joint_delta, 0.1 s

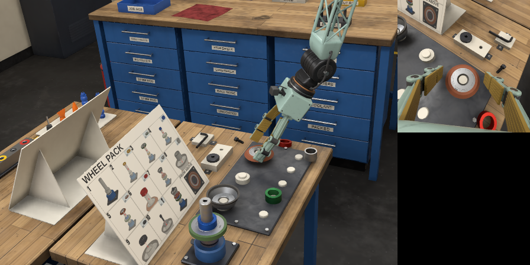R joints 4 40 124 130 23 20, 822 42 49, 50 27 -82, 47 -88 0, 114. Torso joints 145. Camera 239 1397 977, 44 -74 -50, -88 -46 -9

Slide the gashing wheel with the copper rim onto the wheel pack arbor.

R500509501521507478500
